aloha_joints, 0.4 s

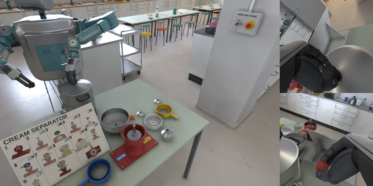R joints 52 39 -33 111 70 -77 39, 482 -120 361, -17 47 -87, 94 35 0, 20, tips 15 28 125, 21 63 126, 4 63 125. L joints 116 37 -119 127 55 -54 80, 431 93 304, 0 1 -100, -91 41 0, 29, tips 16 -25 124, 21 -69 125, 3 -68 125. Torso joints 385. Base. Camera 1406 126 824, -75 33 -57, 40 92 0
[2.018, 0.646, -2.085, 2.215, 0.952, -0.950, 1.403, 0.30, 0.016, -0.025, 0.124, 0.021, -0.069, 0.125, 0.003, -0.068, 0.125, 0.910, 0.683, -0.575, 1.935, 1.216, -1.353, 0.676, 0.21, 0.015, 0.028, 0.125, 0.021, 0.063, 0.126, 0.004, 0.063, 0.125, 0.385, 0.000, 0.000, 0.000]

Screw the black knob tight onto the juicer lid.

[2.135, 0.674, -2.264, 2.075, 1.445, -0.466, 0.462, 0.14, 0.018, -0.054, 0.113, 0.020, -0.050, 0.119, 0.004, -0.058, 0.121, 0.912, 0.682, -0.576, 1.935, 1.216, -1.355, 0.677, 0.05, 0.018, 0.045, 0.120, 0.020, 0.050, 0.122, 0.005, 0.060, 0.124, 0.384, 0.000, 0.000, 0.000]
